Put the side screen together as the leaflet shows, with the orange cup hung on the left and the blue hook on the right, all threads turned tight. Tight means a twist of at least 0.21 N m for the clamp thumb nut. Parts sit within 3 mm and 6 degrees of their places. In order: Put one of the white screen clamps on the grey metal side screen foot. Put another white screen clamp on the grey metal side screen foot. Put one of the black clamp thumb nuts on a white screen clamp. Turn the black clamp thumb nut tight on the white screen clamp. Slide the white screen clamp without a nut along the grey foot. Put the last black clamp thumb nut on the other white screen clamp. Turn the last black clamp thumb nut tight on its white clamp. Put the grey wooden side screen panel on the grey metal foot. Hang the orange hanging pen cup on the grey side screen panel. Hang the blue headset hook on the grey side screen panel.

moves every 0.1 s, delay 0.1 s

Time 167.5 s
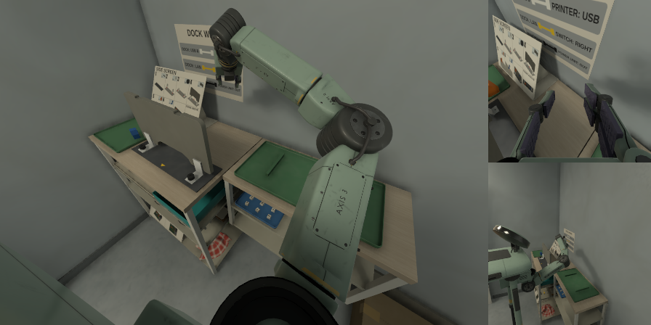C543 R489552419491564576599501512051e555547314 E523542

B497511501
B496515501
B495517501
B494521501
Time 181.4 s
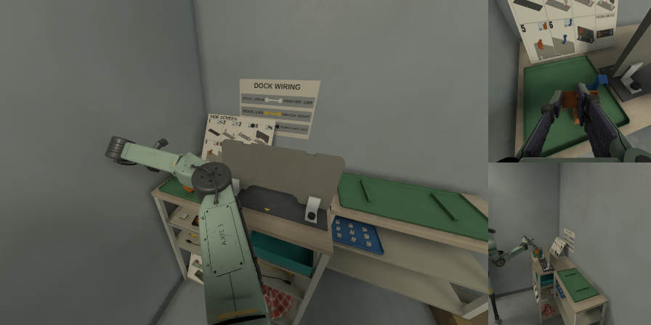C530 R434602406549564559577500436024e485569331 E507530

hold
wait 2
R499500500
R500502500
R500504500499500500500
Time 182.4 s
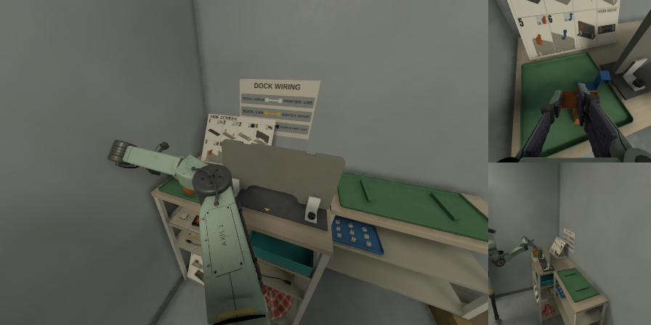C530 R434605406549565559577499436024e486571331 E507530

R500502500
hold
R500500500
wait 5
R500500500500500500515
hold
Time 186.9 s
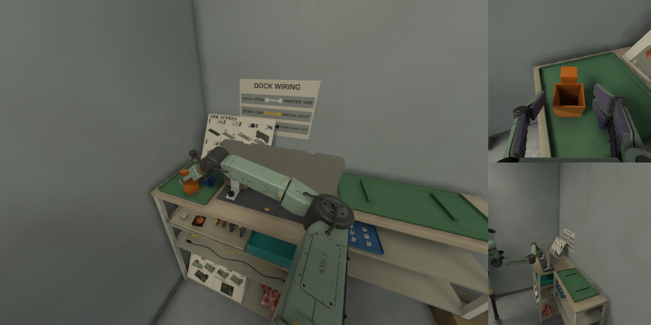C530 R444612400441564549564500577080e555587320 E507530

R496513504
R497510503
hold
hold
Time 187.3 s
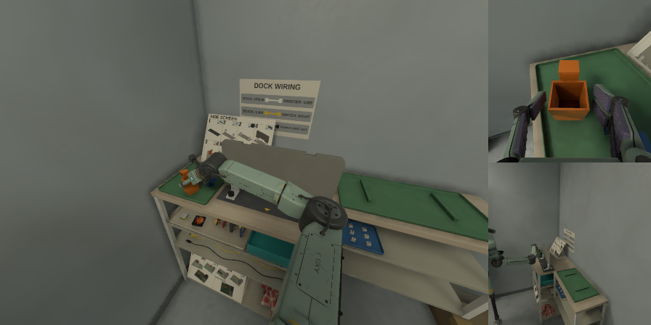C530 R443616401441564549564500577080e554589321 E507530

hold
R500500500500500500460
hold
hold
hold
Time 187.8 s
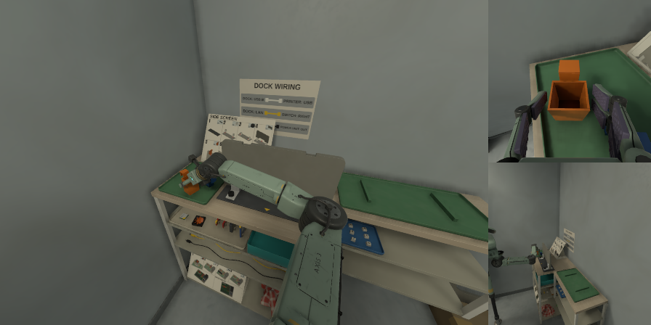C530 R443616401441564549564500577070e554589321 E507530

hold
hold
hold
hold
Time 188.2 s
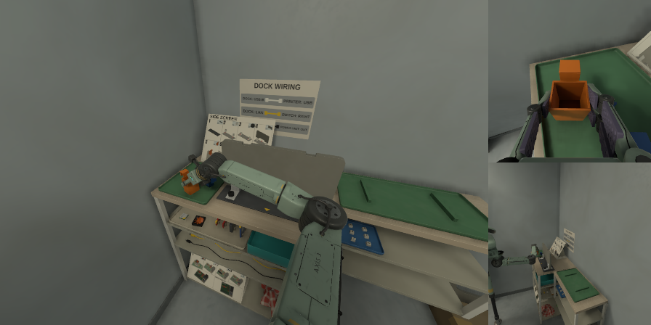C530 R443616401441564549564500577053e554589321 E507530

hold
hold
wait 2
R500487500
R500472500
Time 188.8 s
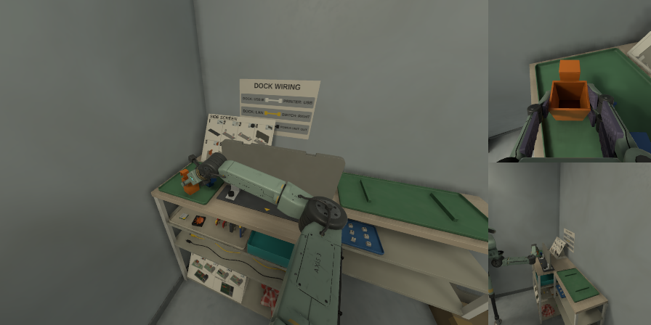C530 R443616401441564549564500577053e554589321 E507530

R502456499500501500500
R506450498500504500500
R518451495500512500500
R531457491500521500500
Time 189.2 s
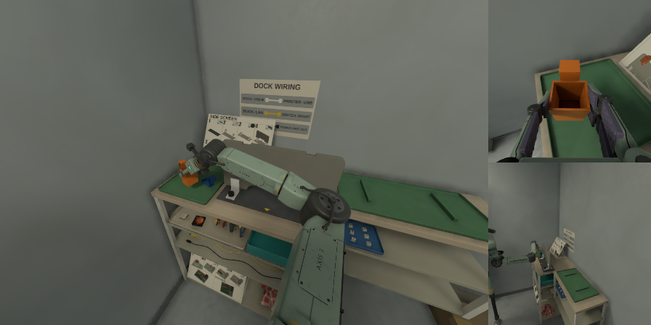C530 R445598400443564552567500574053e555577320 E507530

R539466488500527500500
R543473487500530500500
R546477486500531500500
R546478486500531500500
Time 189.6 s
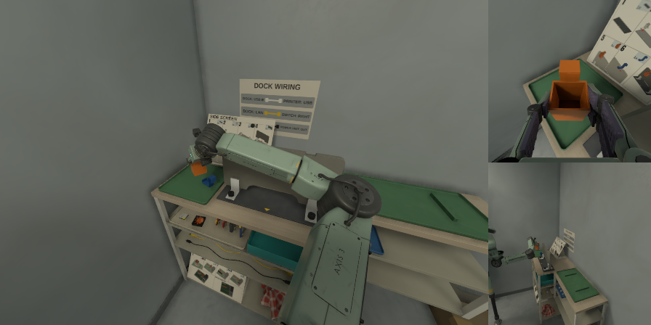C530 R461584395467563570591500542053e561562311 E507530

R545478486499531499500e502478489
R546477485499532499500e499487495
R547478485499532499500e497496501
R546479487500531499500e495491500
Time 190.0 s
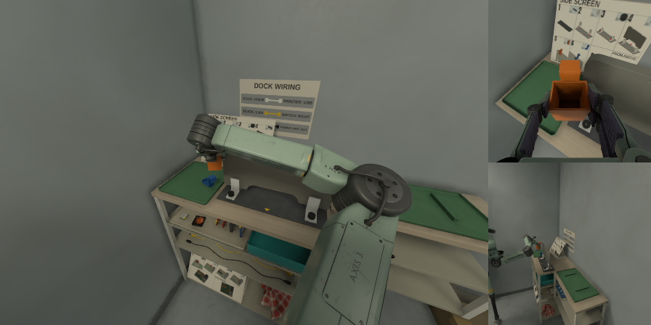C530 R480575389500564577600500499053e562556308 E507530

R540484494500526499500e494487498
R533489502500521499500
R523497509499512500500
R512502511500505500500
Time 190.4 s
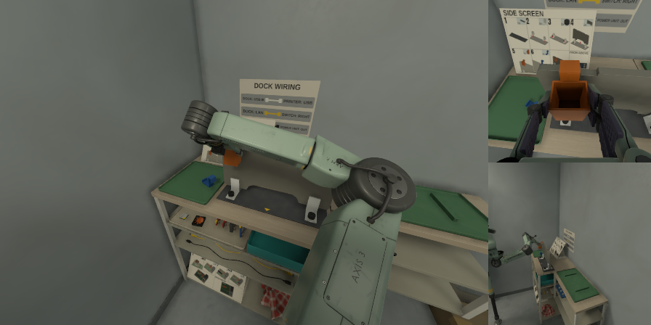C530 R496568387526564573594500466053e560552307 E507530

R505503508
hold
hold
hold
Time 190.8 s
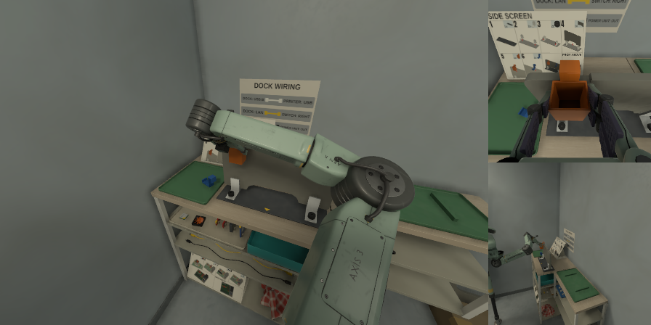C530 R498569390528563572593500464053e560552307 E507530

hold
R501500500
R504500500
R506500500
R506500500
R506500499
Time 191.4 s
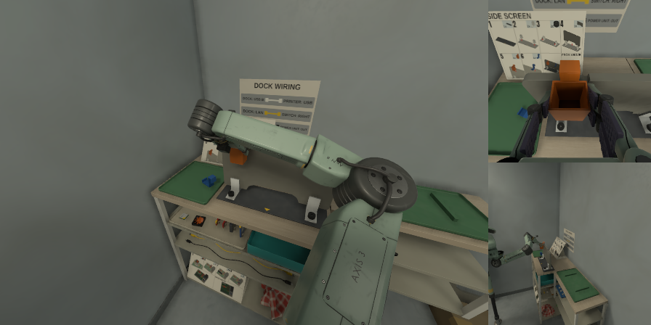C530 R499569390528564572593500464053e561553306 E507530

R506501499
R506501499
R505500500
R505501500500499499500
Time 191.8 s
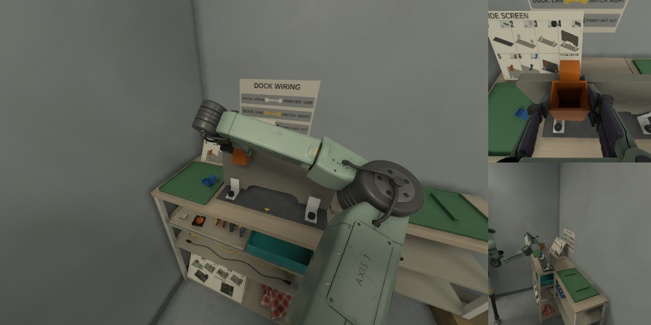C530 R502570389528564572593500464053e563553305 E507530

R504502500
R503504500500500500500
R502505500
R501506500
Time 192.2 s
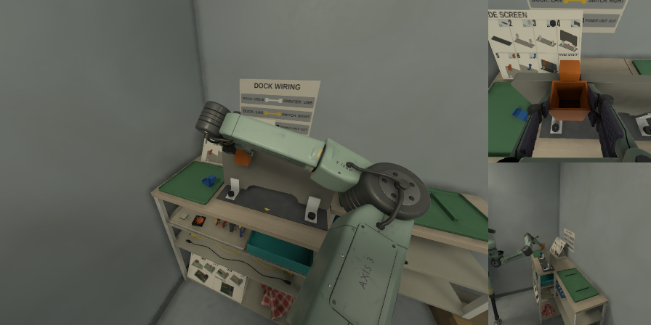C530 R503571389528564572593500465053e564554304 E507530

R500506500
R500506500
R500506500
R500506500
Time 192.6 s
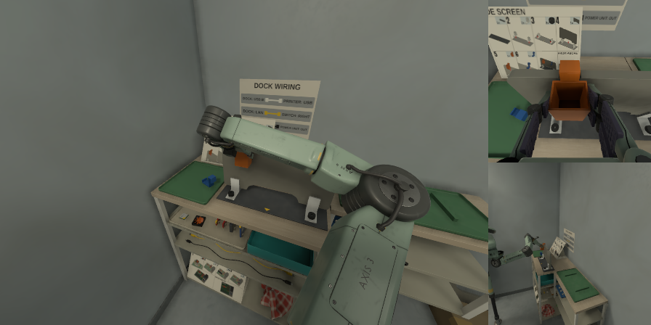C530 R503574389528564572593500464053e565555304 E507530

R499506500
R499505500
R500505500
R500506500
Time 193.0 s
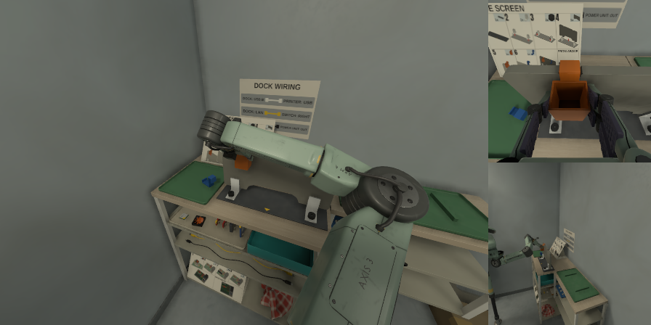C530 R503576389528563572593500465053e565556305 E507530

R500506500
R500506500
R500506500
R500504500
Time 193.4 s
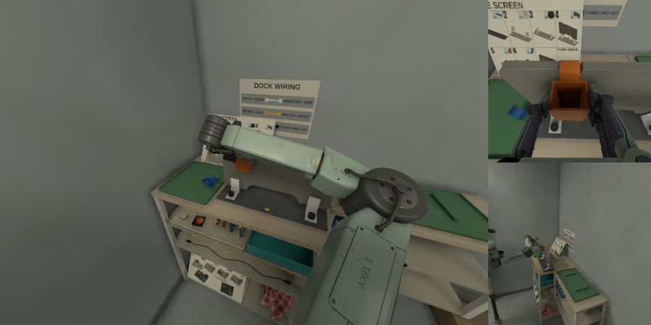C530 R503578389528563572593500464053e566557305 E507530

R500502500
R500502500
hold
hold
R500500500500500500500
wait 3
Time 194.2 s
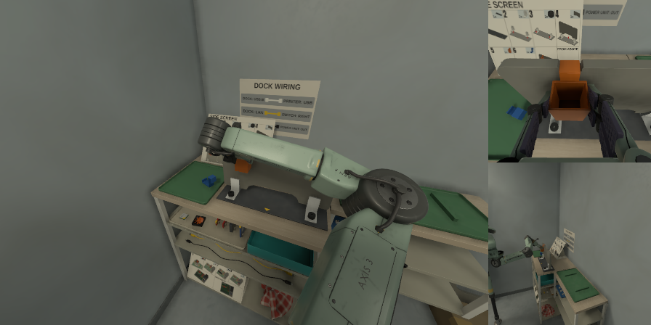C530 R503579389528563573593500464053e566557305 E507530

R500500500500500500521
hold
hold
hold
hold
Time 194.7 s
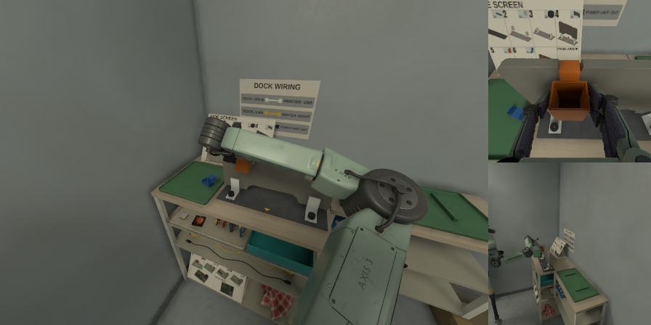C530 R503579389528563573593500464070e566557305 E507530

hold
hold
hold
R498490495499500500500
R496478490
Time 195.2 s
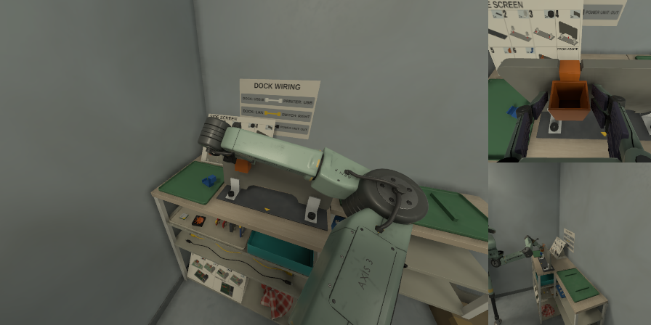C530 R503578388528563572593500464074e566556305 E507530

R493465484
R489462481500501500476
R476477482500503500500
R463499486500506500500
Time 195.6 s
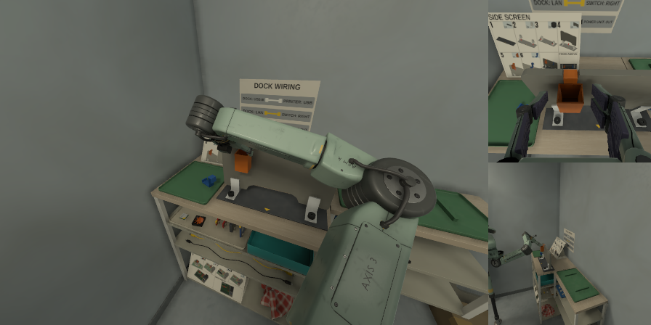C530 R497564381529563572593500463070e561549304 E507530

R457519491499508500500
R459529497500508500500
R461536503500508500500
R462538509500508500500
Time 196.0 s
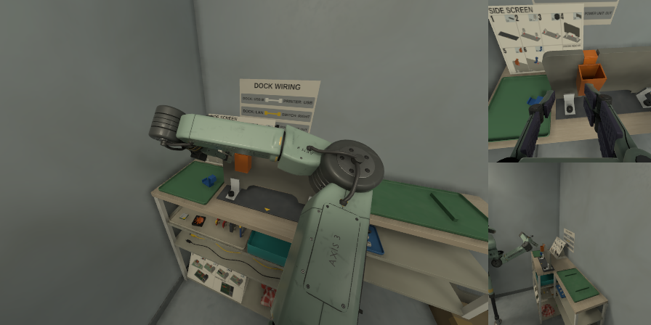C530 R480575380537564568588500452050e545547315 E507530

R465538517499508500500
R471537523500508501500
R476536529500508501500
R479535533500507501500
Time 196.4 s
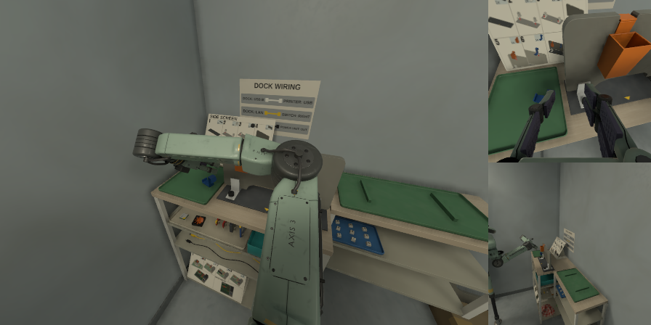C530 R468590389545564562581500442050e527553325 E507530

R482531532500506500500
R487525527500505500500
R491518520501503501500
R494512513501502501500
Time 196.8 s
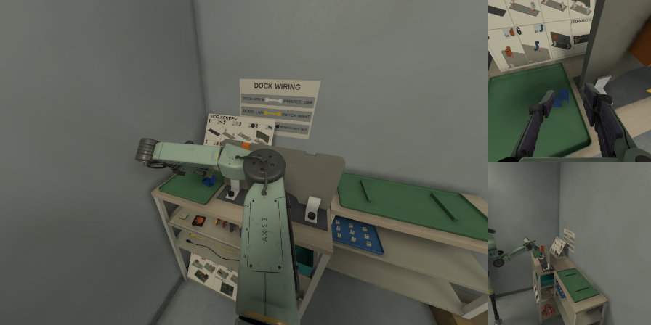C530 R461601400550564558576500435050e515560330 E507530

R498505506
hold
R500500501
hold
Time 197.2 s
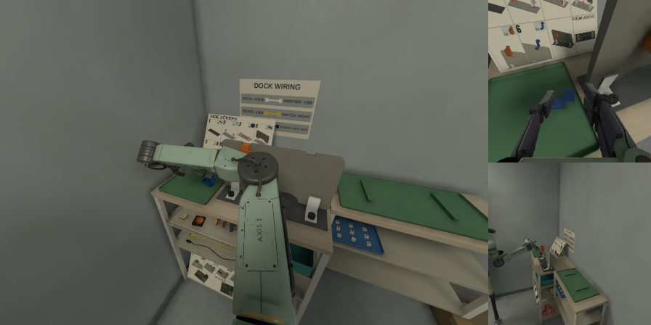C530 R461603402550564558576500434050e513561331 E507530

hold
hold
R503509503
R506518506
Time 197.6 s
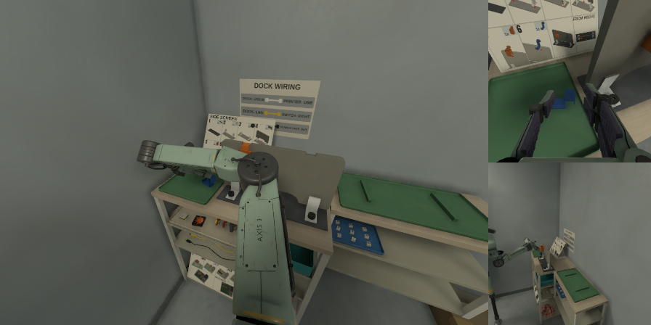C530 R461605403550564558576500435050e513562331 E507530

R508525509
R508524509
R507523508
R506518506
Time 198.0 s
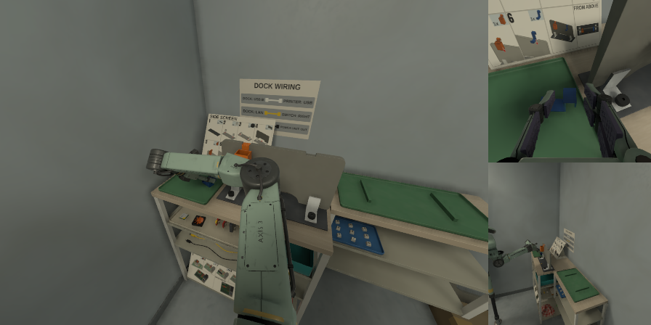C530 R464615406550564558576500435050e515567332 E507530

R504514504
R502509503
R501504502
hold
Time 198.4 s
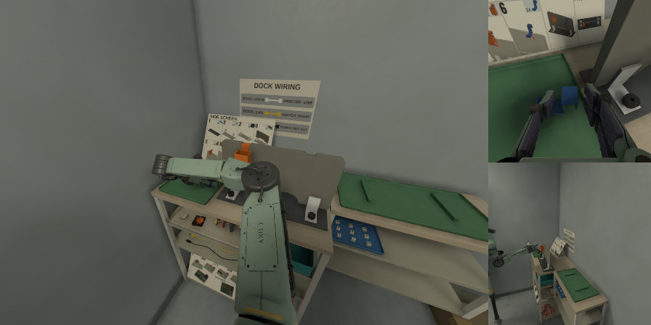C530 R465618407550564558576500435050e516569332 E507530

hold
R500500500500500500460
hold
hold
hold
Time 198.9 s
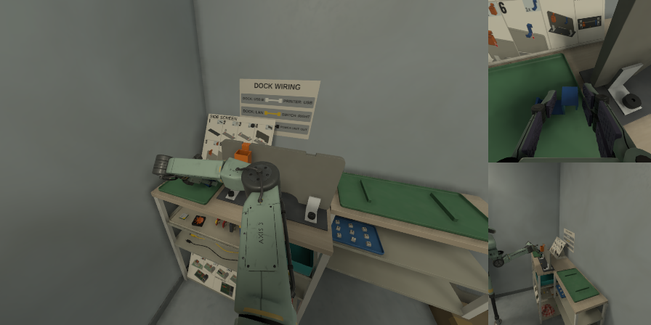C530 R465618407550564558576500435038e516569332 E507530

hold
hold
hold
hold
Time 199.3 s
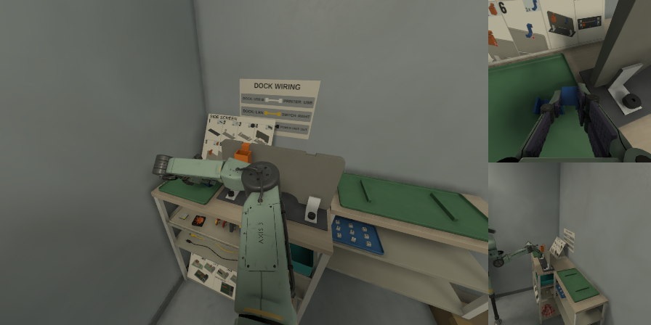C530 R465618407550564558576501435024e516569332 E507530

hold
hold
R500487500
R502474498499499500500
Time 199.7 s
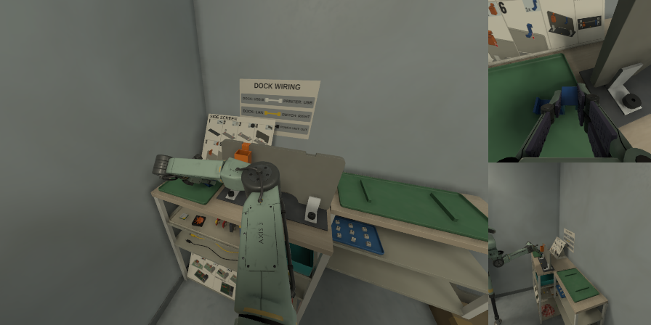C530 R465617407550564558576500435024e516568332 E507530

R509465488500494500500
R518466477500487500500
R527470468500482500500e563479478
R531476462499479500500
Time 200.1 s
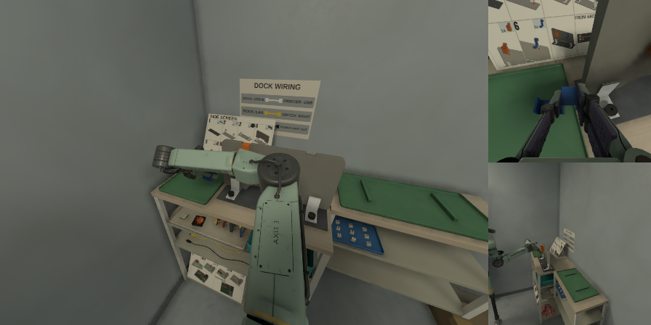C530 R472603399540564566586500448024e532559326 E507530

R531480460499478500500
R532480459500477500500
R533480460500477500500
R534481461499477500500
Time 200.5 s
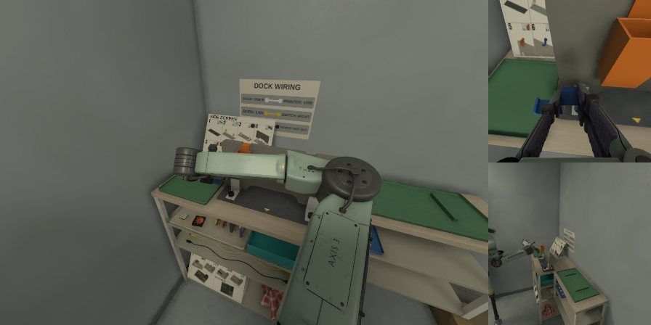C530 R485594382516564575598500479024e562556308 E507530

R536480464499476500500
R539479468499476500500
R542478472500475501500
R545478476500474501500e542548433
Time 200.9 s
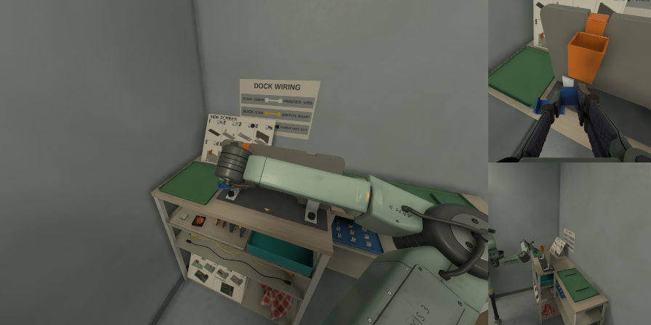C530 R501586367490565576599500514024e586565280 E507530

R548477482500474501500e529550444
R549477487500474500500e518546458
R551477493500474500500
R552478497500474500500
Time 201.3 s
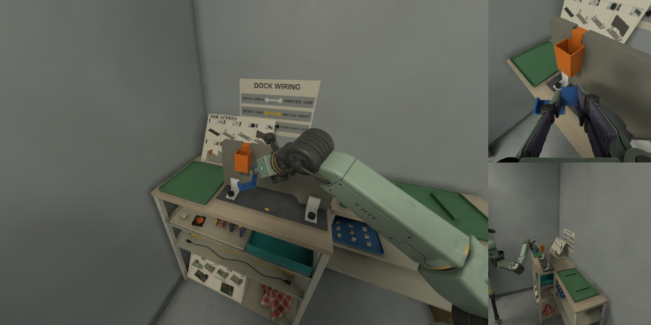C530 R521576361463565567587500549024e594583262 E507530

R552479502500475501500
R552480506500477501500
R553481508500477500500
R552481508500477500500
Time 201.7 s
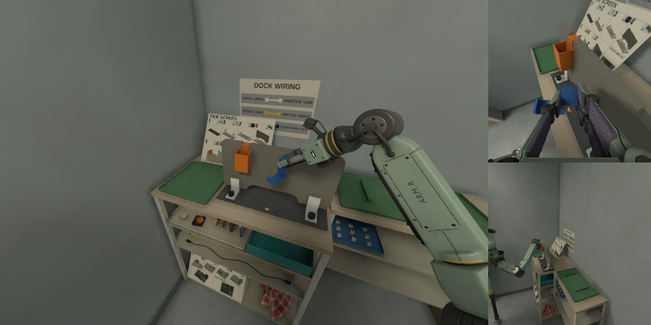C530 R543567363442564550566501575024e594588266 E507530

R552481508500477500500
R549483509500478500500
R539489513500483499500e485468529
R528495516500489499500e486466521
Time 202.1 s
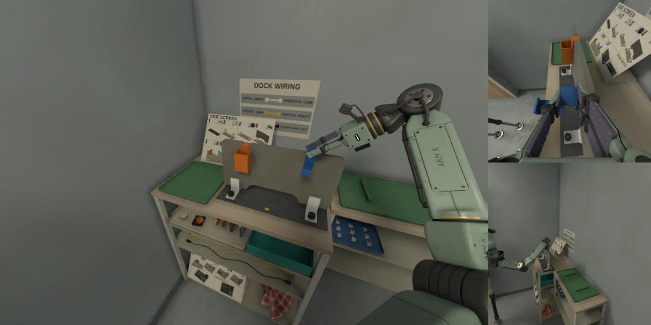C530 R563560366429564530540501592024e589578279 E507530

R518500516500495499500e490471513
R510503514e493484509
R505503509
R502502504500500500500
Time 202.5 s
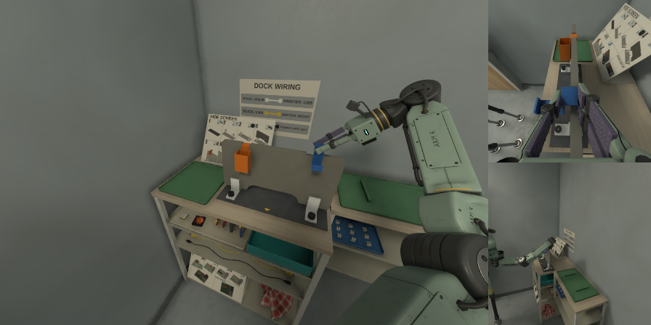C530 R568561372428564527536501593024e585570284 E507530

hold
hold
hold
R499500501
R497500502
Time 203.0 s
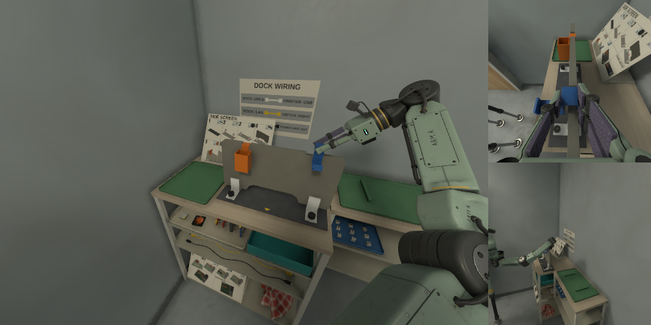C530 R568561372428564527536501593024e585570284 E507530

R496500503
R496500504
R496500504501501501500
R496501504
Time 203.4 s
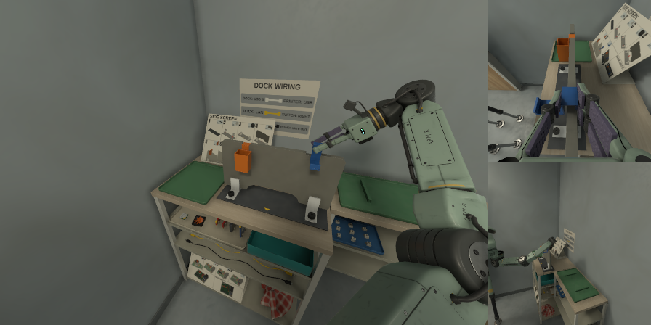C530 R566561374428564527536501593024e585570285 E507530

R497501503
R496500504
R496501504
R496502503
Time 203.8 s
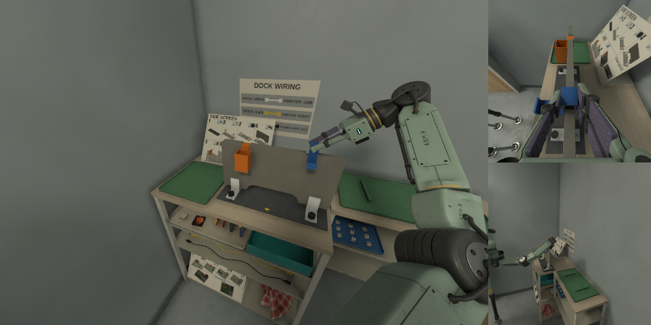C530 R565561375428564528536500593024e584571286 E507530

R497503503500501500500
R498504502
R500505500
R500506500
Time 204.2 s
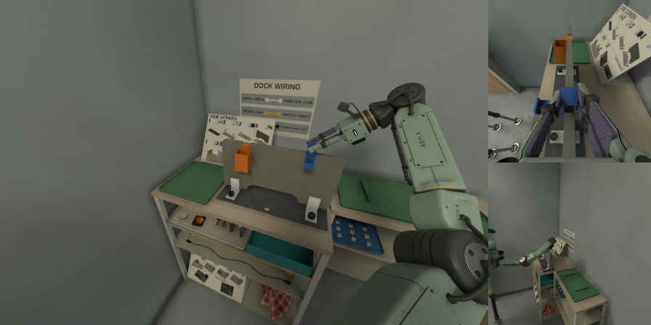C530 R564563376428564528537501593024e585572285 E507530

R500506500
R500505500
R500505500
R500505500
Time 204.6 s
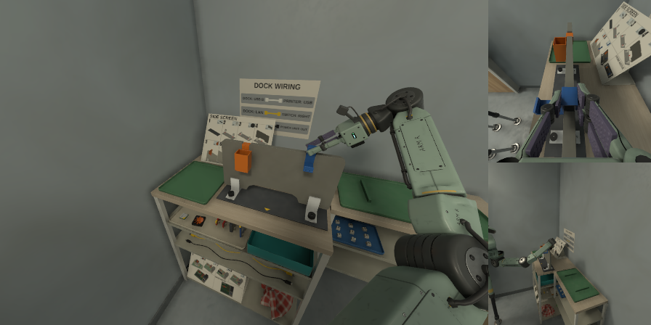C530 R564565376428564528537501593024e586574285 E507530

R500506500
R500506500
R500506500
R500505500
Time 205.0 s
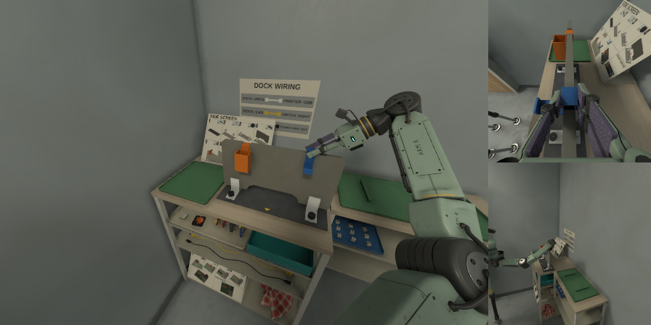C530 R564567376428564528537501593024e586575284 E507530

R500505500
R500506500
R500506500
R500506500
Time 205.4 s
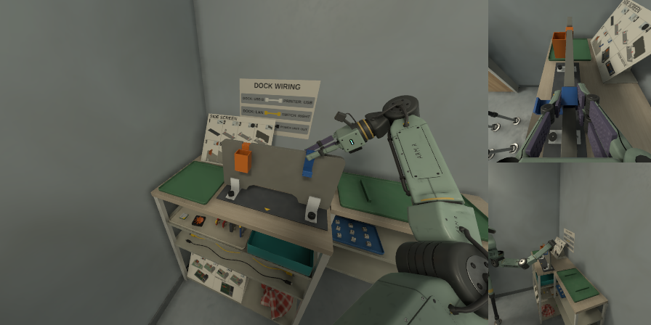C530 R563570376428564528537500593024e587577283 E507530

R500505500
R500505500
R500504500
hold
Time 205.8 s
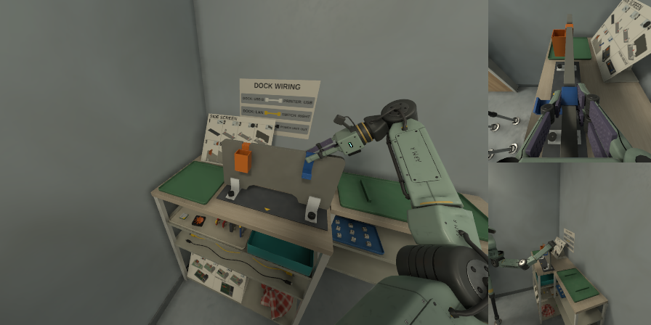C530 R563571376428563529537500593024e587579283 E507530

hold
R500500500
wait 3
R500500500500500500521
hold
hold
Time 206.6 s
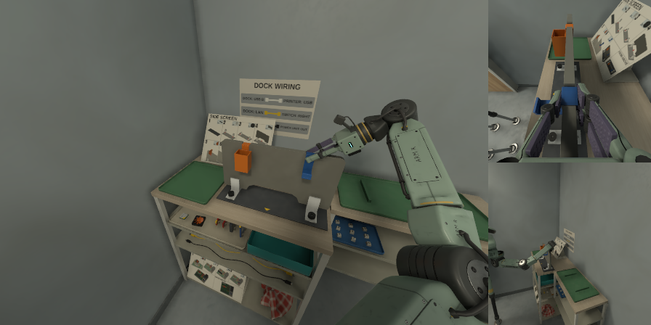C530 R563571376428564528537500593027e587578283 E507530

hold
hold
hold
hold
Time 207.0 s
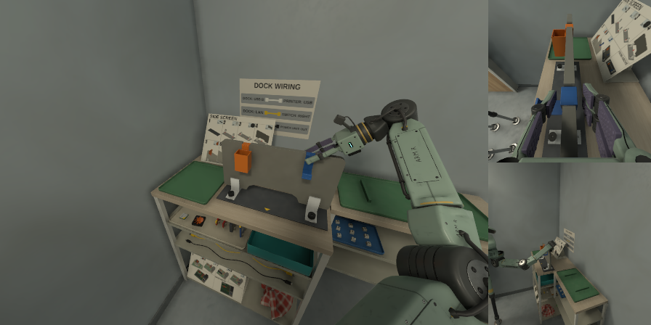C530 R563571376428564528537500593045e587578283 E507530

hold
R505490498
R511478496
R515467494500502500500
R515465494500506500500
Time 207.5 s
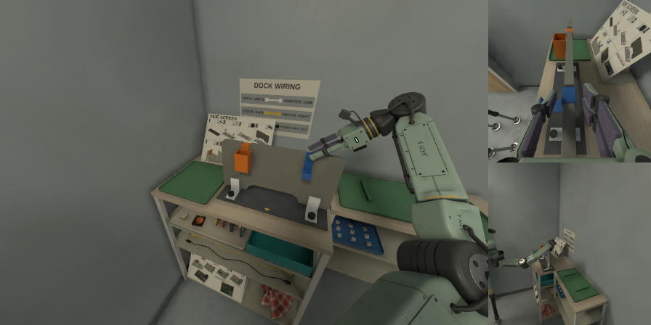C530 R567563374428563529538500592045e586572284 E507530

R509475495500512500500
R504486497500517500500
R501494498500519500500
R500496498500519500500
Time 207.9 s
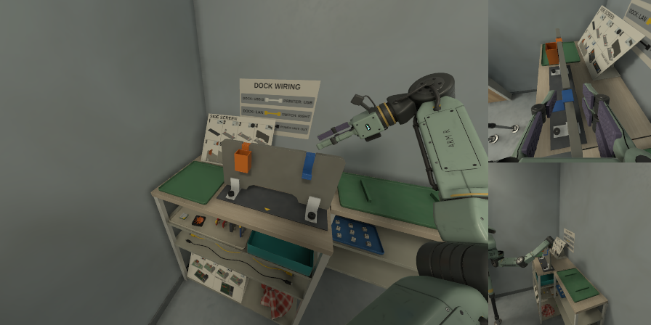C530 R570556373437564544557500582045e589570275 E507530

R500496498500519500500
R500495498500520500500
R500495498500520500500
R500496497500519500500
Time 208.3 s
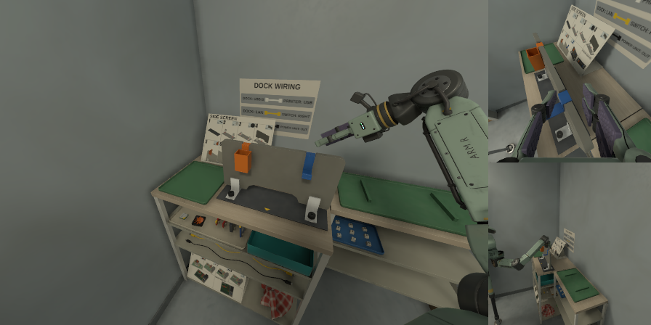C530 R570554372452564560578500562045e592570263 E507530

R500496497500519500500
R500496498500519500500
R500496498500519500500
R500496498500519500500
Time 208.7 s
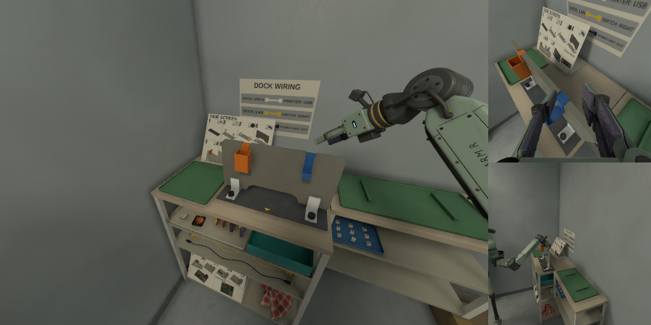C530 R570553371471564571592500538045e593565253 E507530

R500496497500519500500
R501496497500520500500
R501495497500519500500
R500495497500519500500
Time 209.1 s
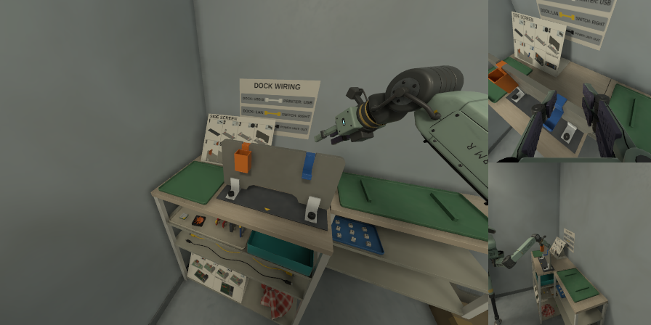C530 R570551370492564576599500511045e590556246 E507530

R500496497500519500500e493482494
R500496497500520500500e496491504
R500496498500520500500e499498512
R500496498500519500500e499499516
